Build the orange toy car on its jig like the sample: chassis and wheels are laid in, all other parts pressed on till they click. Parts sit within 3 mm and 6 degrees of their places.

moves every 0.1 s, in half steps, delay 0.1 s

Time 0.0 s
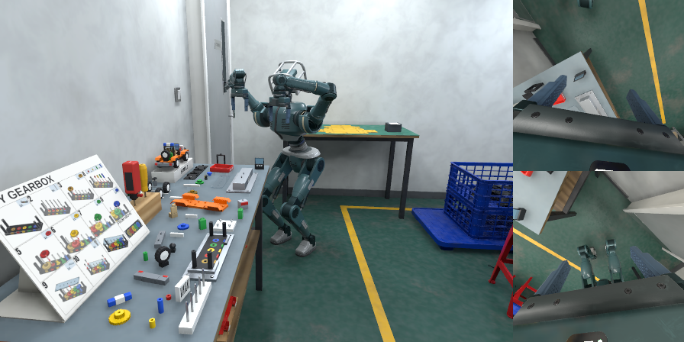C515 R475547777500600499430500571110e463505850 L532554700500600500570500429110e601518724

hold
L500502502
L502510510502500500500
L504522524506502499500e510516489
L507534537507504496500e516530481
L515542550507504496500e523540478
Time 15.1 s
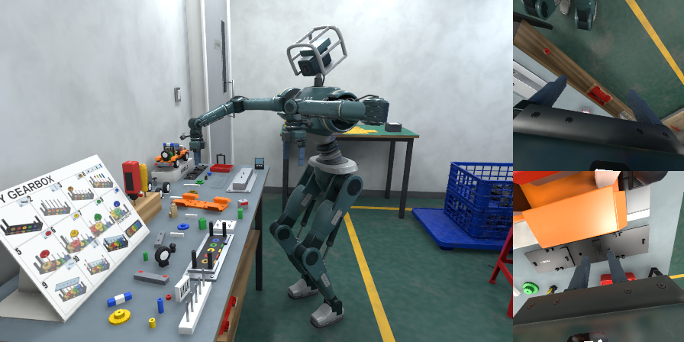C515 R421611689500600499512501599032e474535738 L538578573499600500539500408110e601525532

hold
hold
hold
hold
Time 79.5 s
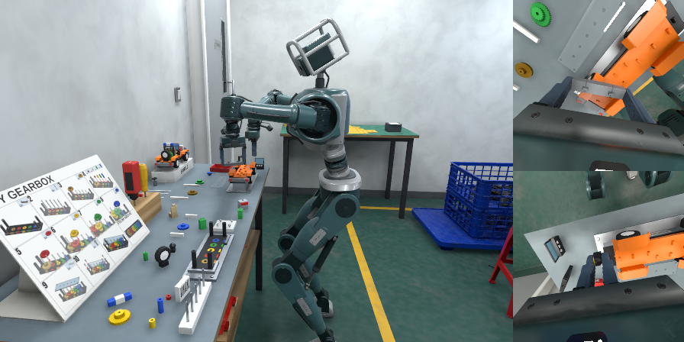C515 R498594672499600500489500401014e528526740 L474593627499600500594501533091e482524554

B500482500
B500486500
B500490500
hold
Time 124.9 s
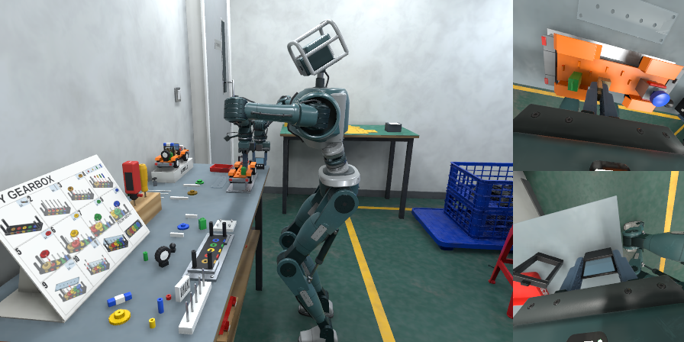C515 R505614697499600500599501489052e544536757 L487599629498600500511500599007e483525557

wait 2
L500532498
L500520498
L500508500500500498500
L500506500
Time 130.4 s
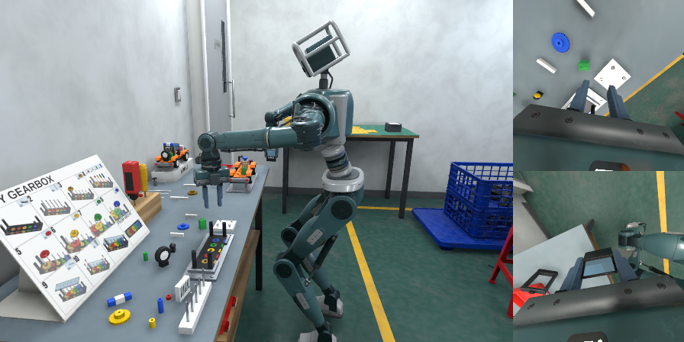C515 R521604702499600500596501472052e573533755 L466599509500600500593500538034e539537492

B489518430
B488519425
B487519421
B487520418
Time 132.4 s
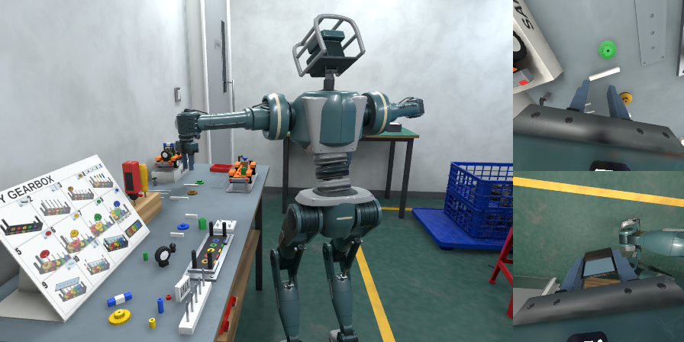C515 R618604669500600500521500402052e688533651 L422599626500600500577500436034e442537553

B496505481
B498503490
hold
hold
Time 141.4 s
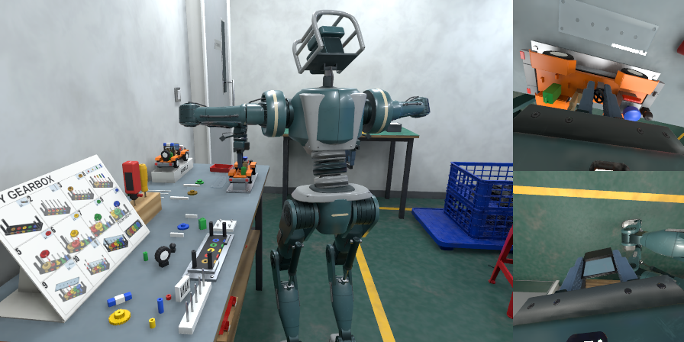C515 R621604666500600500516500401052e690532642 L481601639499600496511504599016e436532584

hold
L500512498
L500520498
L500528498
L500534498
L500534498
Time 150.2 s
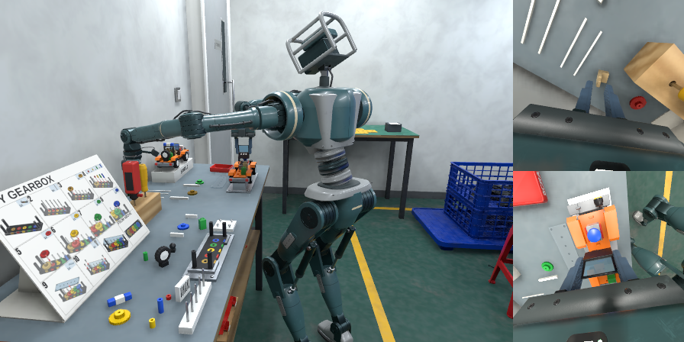C515 R486586644500600500599499488052e552526680 L382604565499600500528501404022e448536533

R500542500502498500500 L502540501
R500542500 L500534502
R500536498 L500528500
R501530498 L500522500500500500478
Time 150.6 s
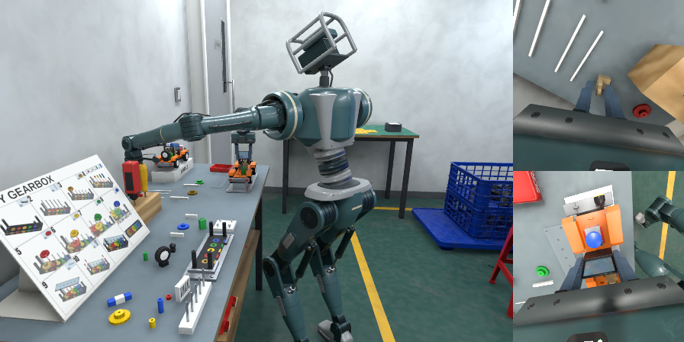C515 R486594644500600501599500490052e551529679 L382612565499600500529500404022e448538534

R500520500 L500510500
R500512500
R500508500
R500508500
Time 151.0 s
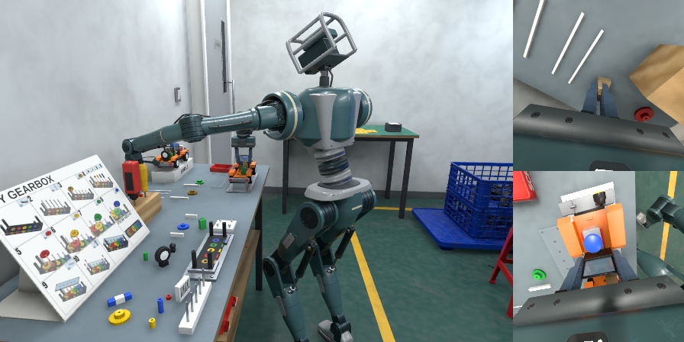C515 R486598644500600501599500490052e551532679 L382614565499600500529500404007e448539535

R500506500 L500500500
R500504500
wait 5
R500512500
R500518500
R500526500498500500500
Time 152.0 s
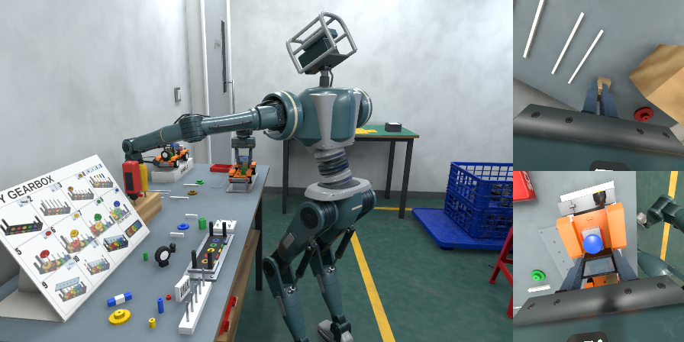C515 R486599644500600501599500490052e551532679 L382614565499600500529501404007e448539535

R500532500
R500534500
hold
hold
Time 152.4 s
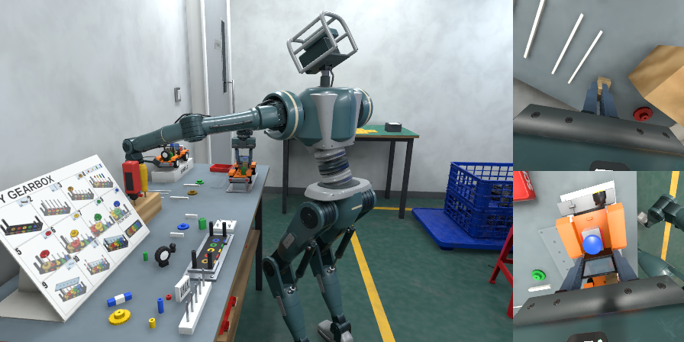C515 R486599644499600500599501490052e551533679 L382613565499600500529501404007e448539535

R500532500
R500520500
R500508500
R500506500
hold
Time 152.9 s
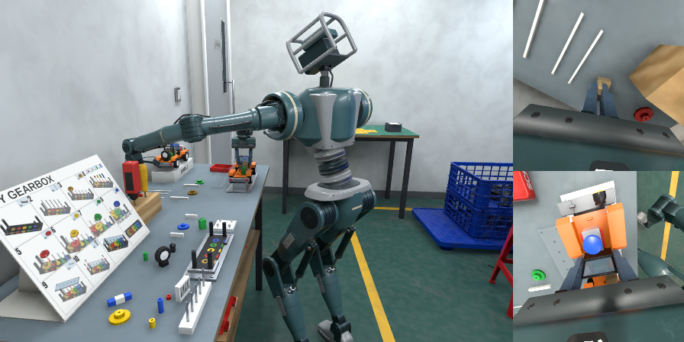C515 R486599644500600500599500490052e551533679 L382614565499600500529500404007e448539535

hold
hold
R500506500500500498510
R500506500500500498506
R500504500
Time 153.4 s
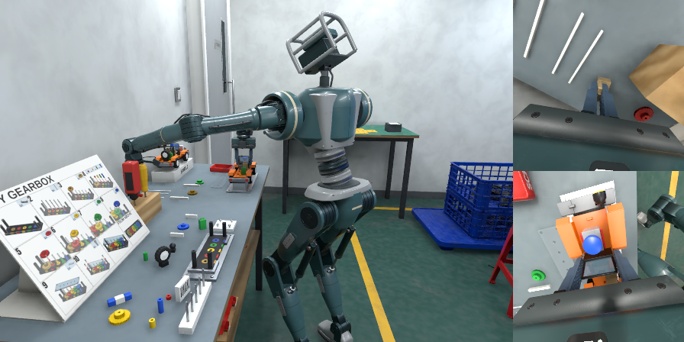C515 R486599644500600500599500490054e551533679 L382614565499600500529501404007e448539535

hold
R500494500 L502496500
R500472500 L505474505500496500500
R500446500 L515452511500488500500
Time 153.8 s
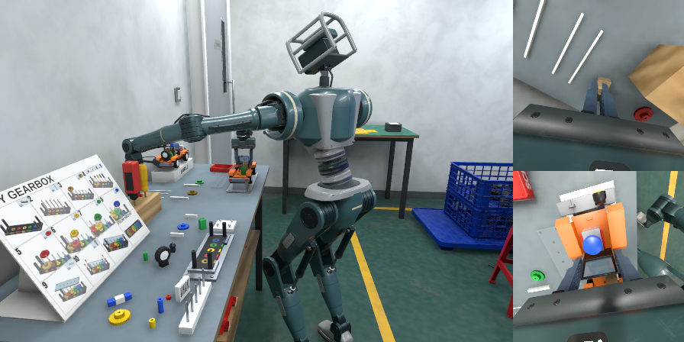C515 R486599644501600500599499490058e551533679 L382613565499600500529500404007e448539535

R500420500 L542450526500468500500
R505410503 L569462542500448500500
R521420517 L581472552500436498500
R544442534 L584476555501432498500
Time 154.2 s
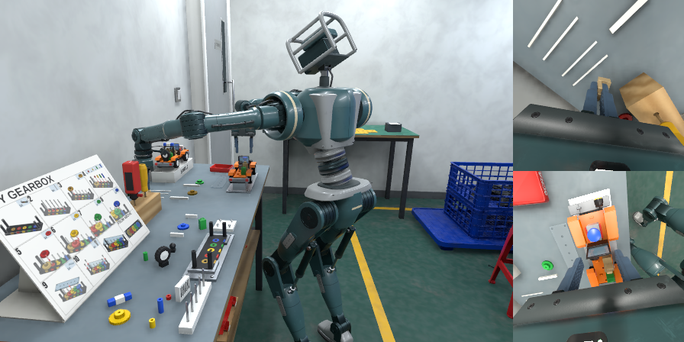C515 R486584644500600500599500490058e552525680 L390604571499600500549501413007e450535528

R565474552500500500500 L585478557501432498500
R575498559 L586478554500432498500
R580510564 L584478553500432498500
R582512564 L584478553500432498500
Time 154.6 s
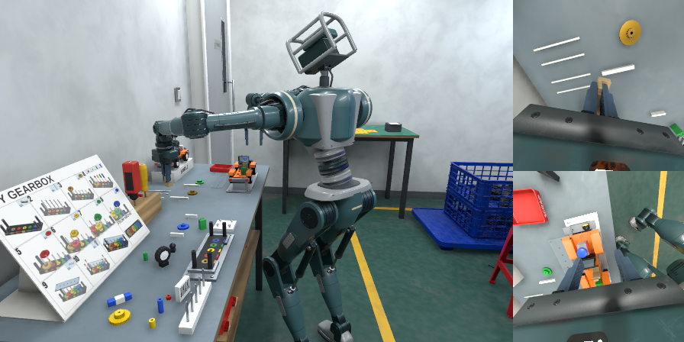C515 R498577654500600500599500490058e564521691 L408599582499600500584500446007e453534523

R579512560 L584480555502432500500
R569512553 L584480555502434500500
R546520536e539504517 L584478553500432498500e490492519
R523524517e523510511 L582478553500432498500
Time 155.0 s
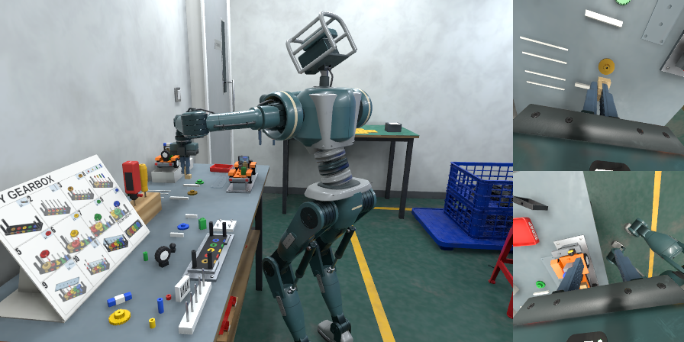C515 R515579667500600500599500490058e581522701 L425595594499600500600501491007e452533524

R508518506e509506504 L582478555500432500500
Re500504500 L584480553500432498500
L584478553500432498500
L584478553502432500500
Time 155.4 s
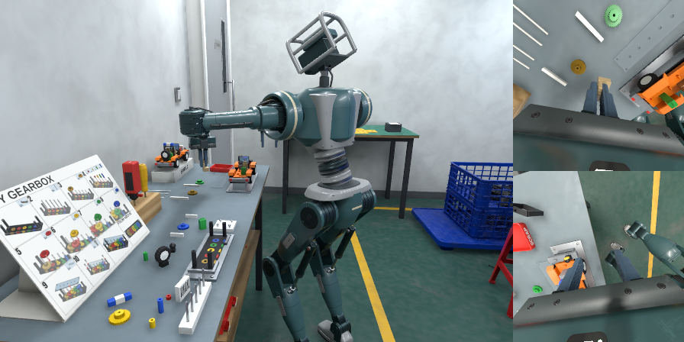C515 R518583669500600500599500490058e585523703 L445589606500600500590500544007e449533530

L584480553500432500500e480494559
L584478553500432500500e480492569
L584478553500432498500e482492577
L582478553500432498500e488494582
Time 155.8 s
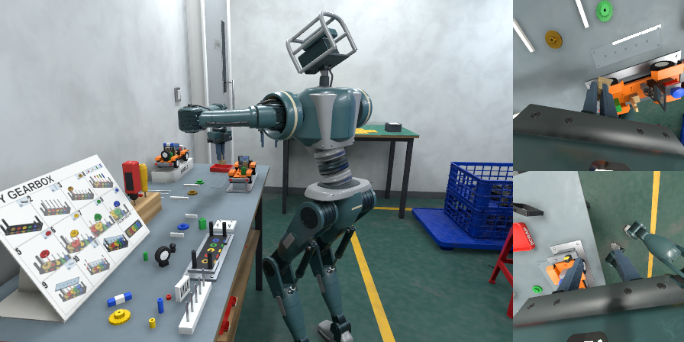C515 R518583669500600500599500490058e584523703 L462585618499600500558500581007e445532543

L579478552500434500500e490492583
Re500500500 L574484547500440500500e497490583
L552500532500458500500
L530514519500474500500
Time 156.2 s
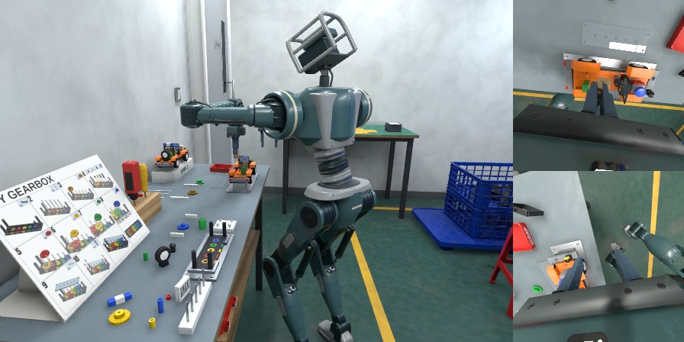C515 R518583669500600500599500490058e584523703 L478581628499600500518500598007e443530560

L512512507
hold
hold
hold
hold
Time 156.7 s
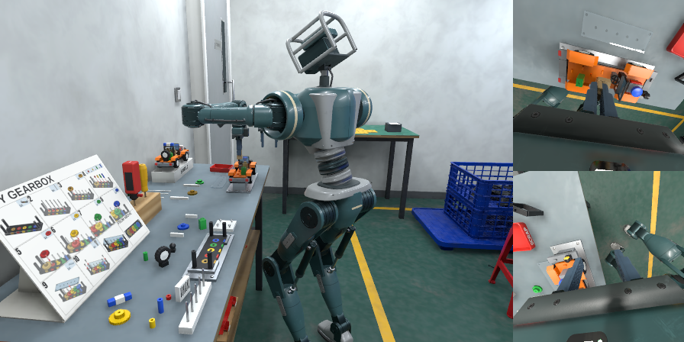C515 R518583669500600500599500490058e584523703 L481583630499600500511500599007e443530565

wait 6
L498514500
L497530503502498500500
L497538503
L498538500
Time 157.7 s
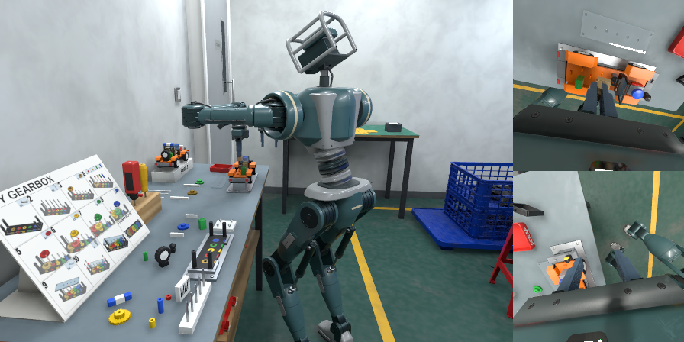C515 R518583669500600500599500490058e584523703 L480586630499600501511499599007e443532565

L500540500
L500538500
L500530500
L500524500
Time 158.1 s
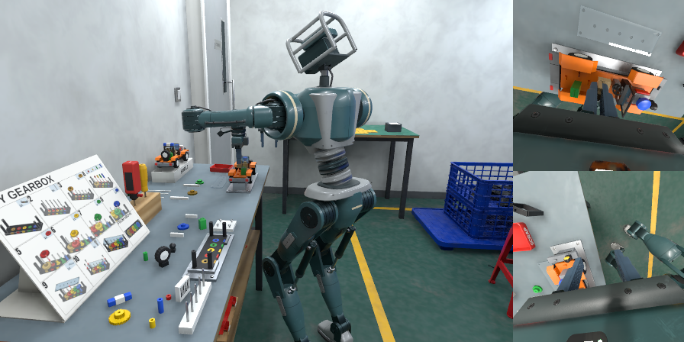C515 R518583669500600500599500490058e584523703 L480594630499600501510499599007e444535564

L500516500
L500510500
L500508500
L500508500
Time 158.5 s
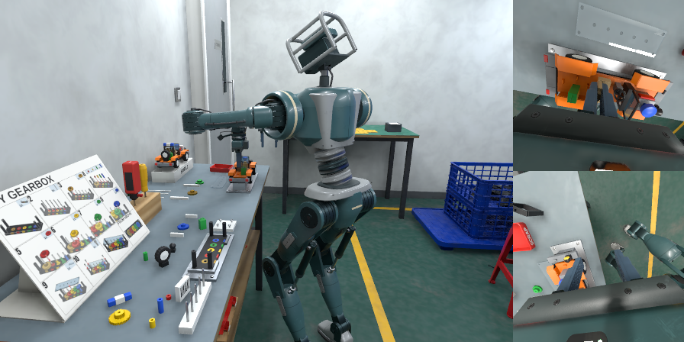C515 R518583669500600500599500490058e584523703 L480598630499600501510499599007e444537564

L500506500
L500508500
hold
hold
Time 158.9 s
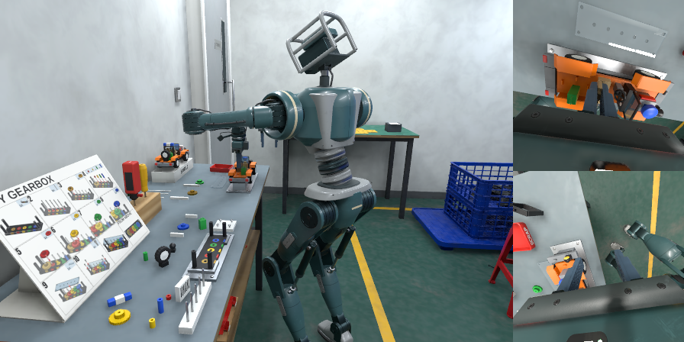C515 R518583669500600500599500490058e584523703 L480599630499600501510499599007e444537564

L500514500
L500520500498500500500
R498502500 L500528500
L500536500496500499500
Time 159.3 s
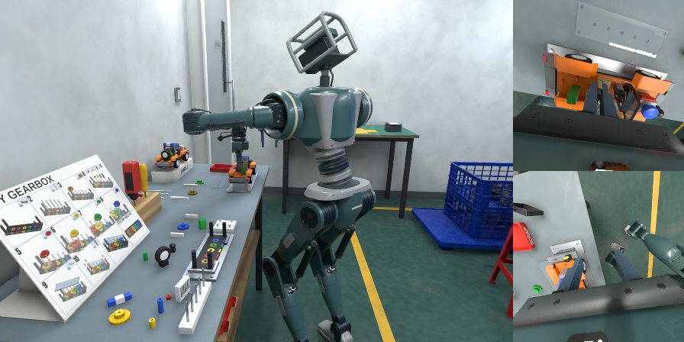C515 R518582669500600500599500490058e584523703 L480599630499600501510499599007e444538565

L500538500
hold
hold
L500536500
L500524500500500500500
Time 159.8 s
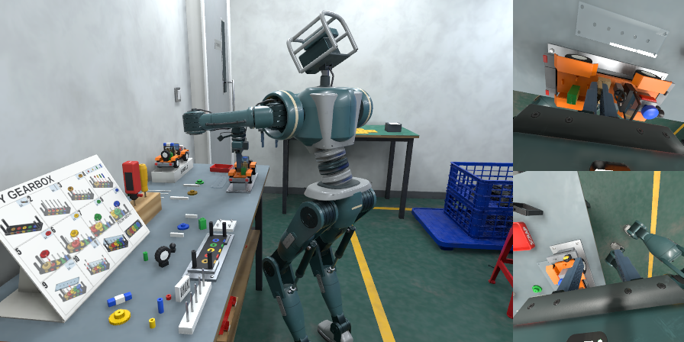C515 R518583669500600500599500490058e584523703 L480599630499600500510500599007e444538565

L500512500
L500510500500500500500
hold
L500508502
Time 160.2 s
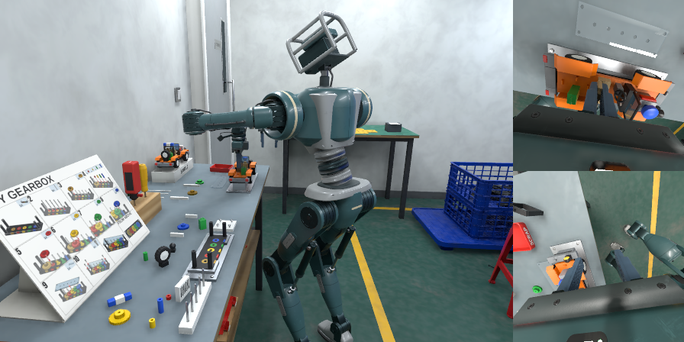C515 R518583669500600500599500490058e584523703 L480599630499600501510499599007e444538565

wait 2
L500500500
L500494500
L500492500
hold
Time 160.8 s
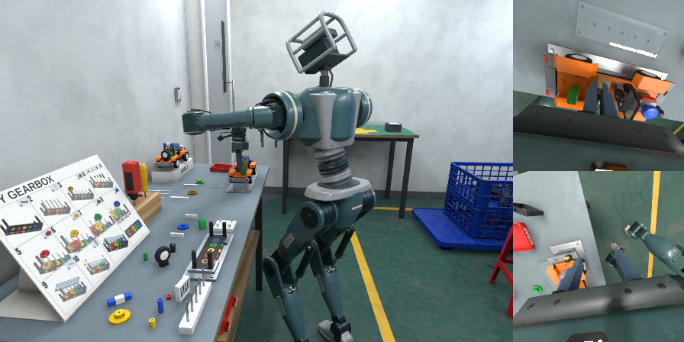C515 R517583669500600500599500490058e584523703 L480599630499600500510500599007e444538565

L500496502
R500500500
hold
hold
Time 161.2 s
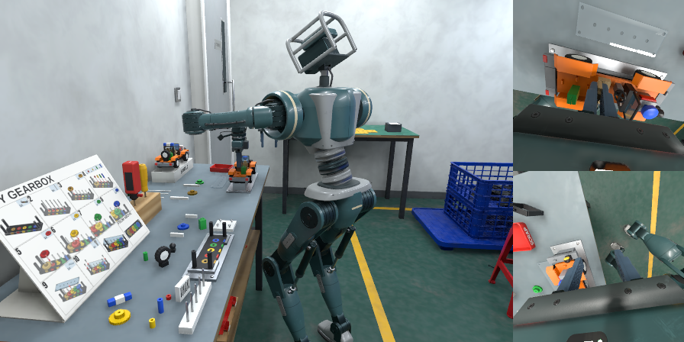C515 R517583669500600500599500490058e584523703 L480598630499600500510500599007e444537565

hold
L500502500
L500504500e500496500
L500506500e500498500
L500504500e500500498
L500504500e500500498
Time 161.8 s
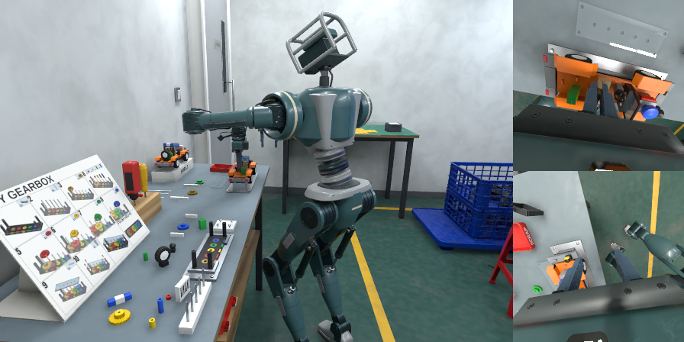C515 R517583669500600500599500490058e584523703 L480599630499600500510500599007e444537565

hold
hold
L500504500500500500514
hold
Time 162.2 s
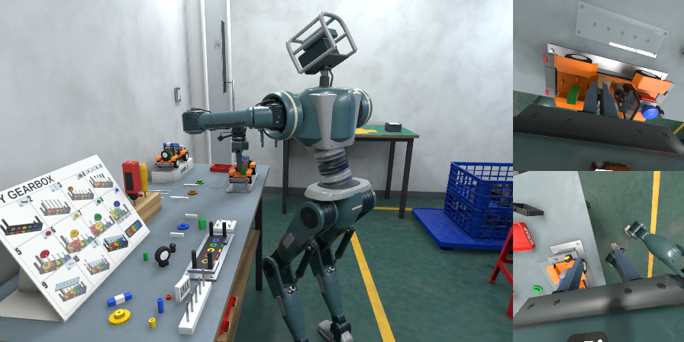C515 R517583669500600500599500490058e584523703 L480599630499600501510499599007e444537565

hold
L500500500
R502498501 L500496500
R510488516500506500500 L500476500
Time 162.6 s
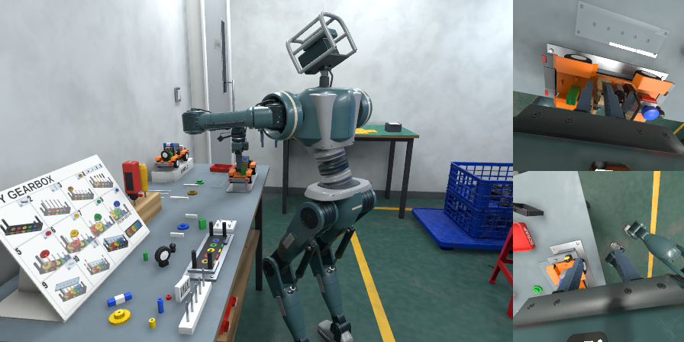C515 R517583669500600500599500490058e584523703 L480599630499600501510499599021e444537565

R521480534500512500511 L500450500
R536484561500522500500 L497424497
R550494582500530500500 L488418486500498500511
R557500595500534500500 L467450461500494500500
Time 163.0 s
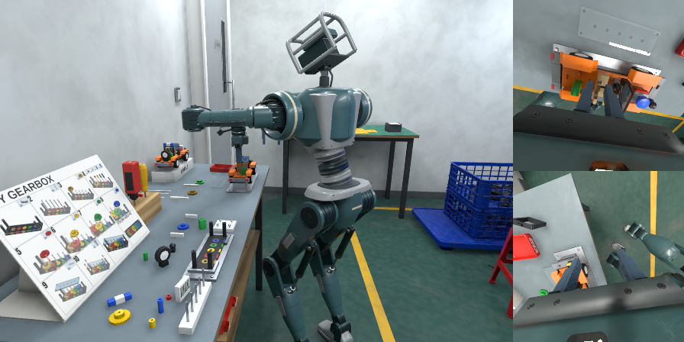C515 R522580676500600500598500481069e591522705 L480590630499600501510499599021e443533564

R557502595500534500500 L448494435500490500500
R557502593502536500500 L437520423500488498500
R556500591502534500500e565498502 L437526423500490498500
R556500591500534500500e560496499 L442530428498490500500
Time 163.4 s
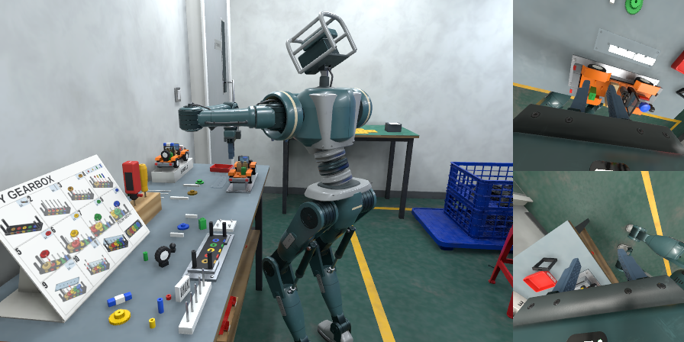C515 R534580696500600500590500457069e608524708 L471585618500600501504499600032e444532548

R550502582500530500500 L453536438498492500500
R533512558500520500500 L469536460500494500500
R518522530500510498500 L485532483
R507516511 L495520497
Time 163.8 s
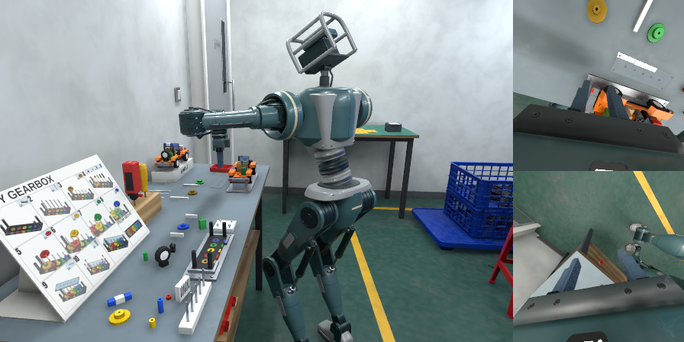C515 R544581712499600500580500439069e619524707 L461592606500600501498499600032e449533531

R501506504502502500500 L498508500
hold
hold
B500500501
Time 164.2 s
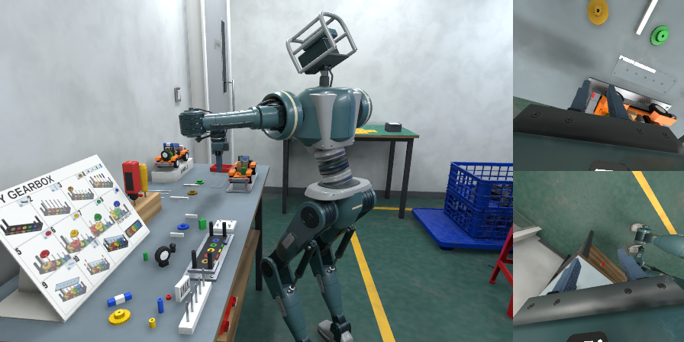C515 R544583714500600500578500438069e619525707 L460595605500600501498499600032e449534531

B498503510
B493508527
R499500496 B489513545
B486516557
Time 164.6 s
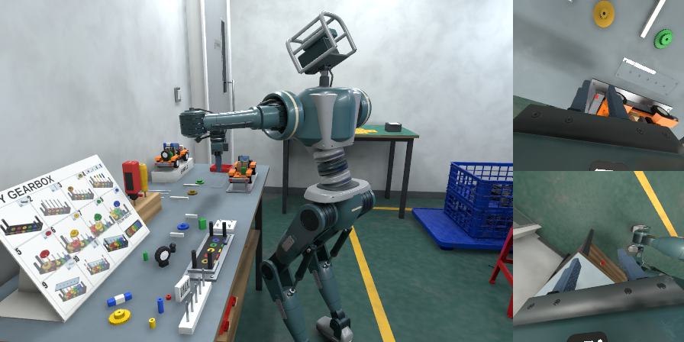C515 R542583713500600500579500439069e615525707 L460594603500600501496499600032e450534525

B484517562
B485517560
B487514552
B491510536
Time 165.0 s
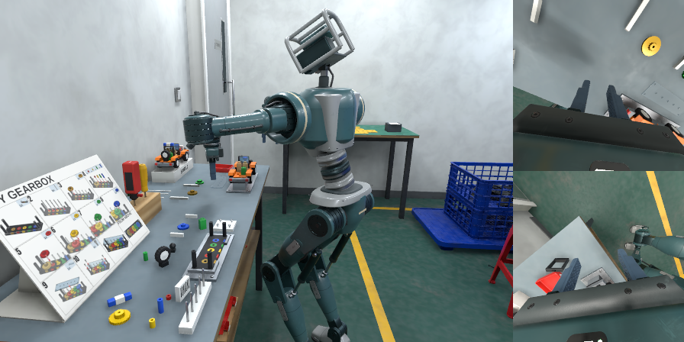C515 R517583694500600500589500455069e592525703 L457594571500600501478499597032e461534496

B496505517
B498504512
B497507523
B494514542
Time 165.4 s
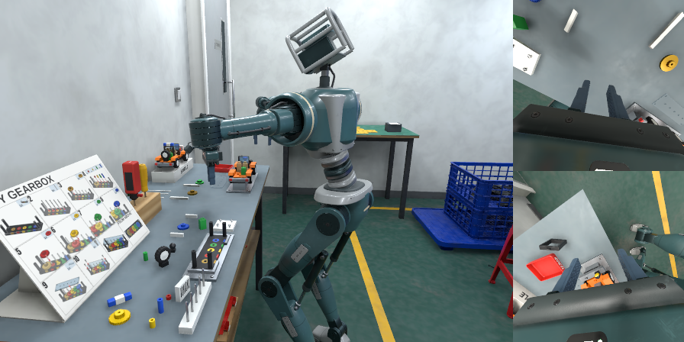C515 R509583686500600500592500462069e582525700 L458594558500600501470499596032e468534483

B491519556
B489521563
B490520562
B491518553
